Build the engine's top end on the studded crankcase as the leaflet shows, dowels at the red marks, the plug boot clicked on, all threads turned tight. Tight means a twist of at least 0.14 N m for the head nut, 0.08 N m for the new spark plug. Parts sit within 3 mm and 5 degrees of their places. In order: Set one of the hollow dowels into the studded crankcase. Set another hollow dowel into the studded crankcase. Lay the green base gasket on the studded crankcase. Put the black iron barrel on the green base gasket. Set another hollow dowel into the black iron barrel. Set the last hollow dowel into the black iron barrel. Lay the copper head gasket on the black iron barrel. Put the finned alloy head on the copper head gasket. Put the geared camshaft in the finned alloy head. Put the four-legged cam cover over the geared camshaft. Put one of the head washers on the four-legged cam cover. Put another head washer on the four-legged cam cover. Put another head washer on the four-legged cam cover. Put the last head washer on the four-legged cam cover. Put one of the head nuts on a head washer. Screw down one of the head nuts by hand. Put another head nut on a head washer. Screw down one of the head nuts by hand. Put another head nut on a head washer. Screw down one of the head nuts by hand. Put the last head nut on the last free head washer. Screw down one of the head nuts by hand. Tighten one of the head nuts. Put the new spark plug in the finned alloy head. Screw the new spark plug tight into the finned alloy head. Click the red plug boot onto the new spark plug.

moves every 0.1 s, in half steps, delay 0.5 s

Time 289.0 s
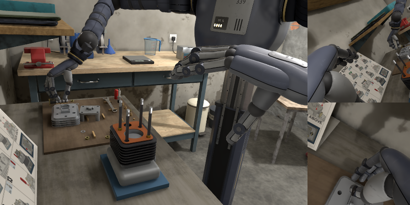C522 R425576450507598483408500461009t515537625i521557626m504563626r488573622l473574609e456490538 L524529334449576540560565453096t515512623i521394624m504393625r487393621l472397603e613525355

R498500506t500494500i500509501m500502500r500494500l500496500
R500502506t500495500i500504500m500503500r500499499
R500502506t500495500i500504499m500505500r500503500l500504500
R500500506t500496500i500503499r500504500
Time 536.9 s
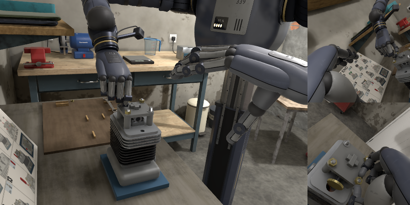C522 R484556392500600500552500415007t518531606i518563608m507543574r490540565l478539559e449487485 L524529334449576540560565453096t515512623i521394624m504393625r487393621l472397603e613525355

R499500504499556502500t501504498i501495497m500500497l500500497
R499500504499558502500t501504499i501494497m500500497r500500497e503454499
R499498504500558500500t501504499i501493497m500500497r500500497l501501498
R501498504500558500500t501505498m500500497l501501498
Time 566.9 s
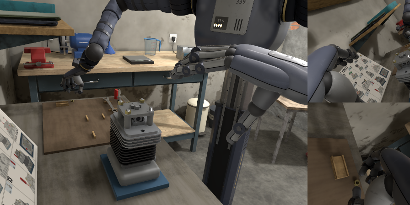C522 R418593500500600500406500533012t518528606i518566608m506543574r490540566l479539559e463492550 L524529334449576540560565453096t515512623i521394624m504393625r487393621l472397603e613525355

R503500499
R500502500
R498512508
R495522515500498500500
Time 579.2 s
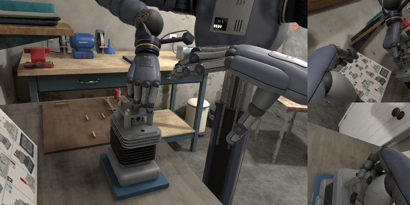C522 R503556385501600501490501400000t518536605i518559608m507543569r490540561l479540555e454482469 L524529333449576540560565453096t515512623i521394624m504393625r487393621l472397603e613525355

R502500501502582501500t501502499i501497498
R499498502501560503500t500501500i500499500m500500501r500500501l500499501e537512461
R499500502502530501500t500499500i500501500e519490479
R500500500502494501500t500497500i499503500e501474496
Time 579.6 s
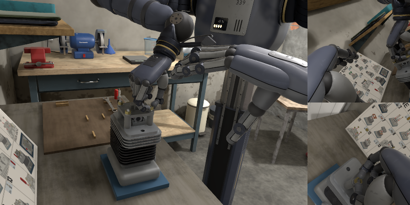C522 R503556385501600500424500435001t518535606i518558608m507543565r490541558l478540552e461488456 L524529333449576540560565453096t515512623i521394624m504393625r487393621l472397603e613525355

R498500499500460500500t500496501i499504500e482476517
R497500501500430500500
R499500502500410500500t500499500i500502500m500500503r500500502l501500502
R499500502500398500500m500500506r500498503l501500503
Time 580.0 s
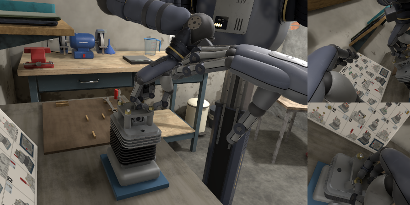C522 R503556386500600500401500483002t518534606i518558608m507544564r490541557l478540552e470493445 L524529333449576540560565453096t515512623i521394624m504393625r487393621l472397603e613525355

R498498499500392500500m500500506r500499506
R498500499501390498500m499500505
R498498499499396497500m499500503l500500502e466476567
R500498500499412497500m500500502r500500502
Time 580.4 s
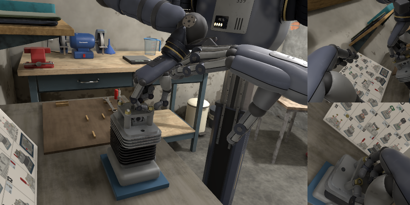C522 R503556385500600500414500449008t517530607i518562608m507543565r490541558l478540553e467488448 L524529333449576540560565453096t515512623i521394624m504393625r487393621l472397603e613525355

R501498498498424499500r500500502l500500502
R501498496498430499500m500500501l500500502e500464508
R499498497499440497500
R499498497501446498500
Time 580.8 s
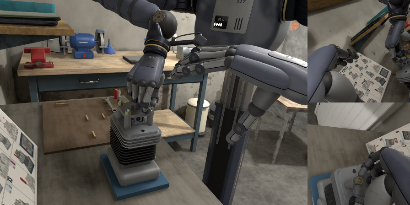C522 R503556385500600501477501403008t517530606i518563608m506543572r490540564l479540556e456484464 L524529334449576540560565453096t515512623i521394624m504393625r487393621l472397603e613525355

R501500496500448500500t500501500i500498499l501499501
R501500496498452499500t500505500i500495499e492554506
R500500500501458498500i500495500
R499500502500484500500
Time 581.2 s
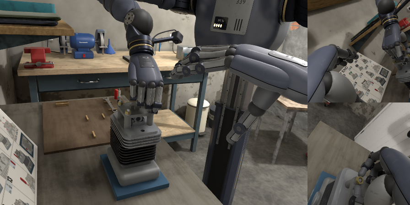C522 R503556385499600500532500405008t517530606i518563608m506543574r490540566l478540558e454477469 L524529333449576540560565453096t515512623i521394624m504393625r487393621l472397603e613525355

R499500502500516500500t500499499i500499499
R499502502500538500500t501502498i501496497m500500498r500501498l500501498
R499502502500548500500t501505497i502493496m500500497r500500497l500500497
R499500504500552500500t501506497i501493496m500500497
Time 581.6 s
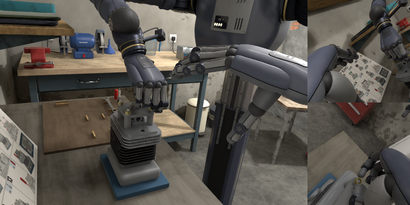C522 R503556384500600500561500421006t517532606i518561608m506543574r490540566l479539559e454481469 L524529333449576540560565453096t515512623i521394624m504393625r487393621l472397603e613525355

R501500504500554500500t501507497i501492496m500500497r500500497l501500498
R501500504499560502500i501492496m500500497r500500497l501501498
R501498504500566500500m500500497r500500497l501501498
R501498503500572500500i502491496m500500497r500500497l500500498
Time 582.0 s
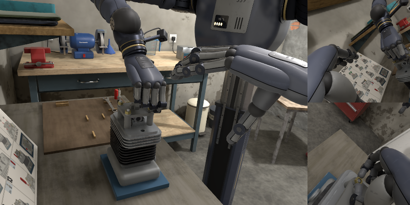C522 R503556384500600500557500418003t517534606i518560607m506543573r490540566l479539559e453480469 L524529333449576540560565453096t515512623i521394624m504393625r487393621l472397603e613524355

R501500503499588502500m500500497r500500497l500500498
R501500503499602502500t500506498m500500497l500500498e532526439
R501500503500608500500
R502500501500610500500t500506498i501492496m500501498r499501498l500501499
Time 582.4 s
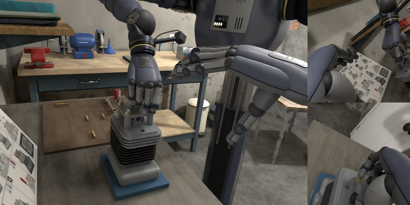C522 R503556385500600501512501401000t518536605i518559607m506543569r490540561l479540555e454477469 L524529333449576540560565453096t515512623i521394624m504393625r487393621l472397603e613524355

R502500501501604503500e555524425
R502500501501594503500t501504498i500495497r500501499
R500500500502572501500t500502499i500498499r500500501l500499500
R500500500502548501500t501500500i500501500m500499501r501499501
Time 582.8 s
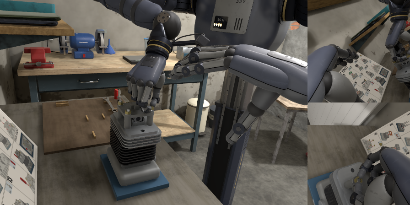C522 R503556385501600500447500415000t518535605i519558608m506543565r491540558l479540553e457484462 L523529334449576540560564453096t515512623i521394624m504393625r487393621l472397603e613525355

R499500502502526501500t500498500i500502500
Rt500497500i500503499
Rt500496500i500504500
Ri500504500
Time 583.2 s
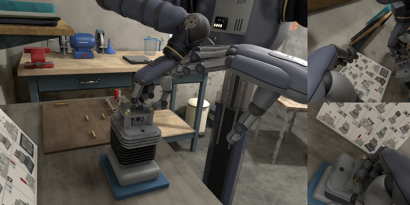C522 R503556385500600499404500472002t517534606i519558608m506544564r490541557l479541552e468490447 L524529334449576540560565453096t515512623i521394624m504393625r487393621l472397603e613525355

R499500502
Rt501500500i500503501
hold
hold
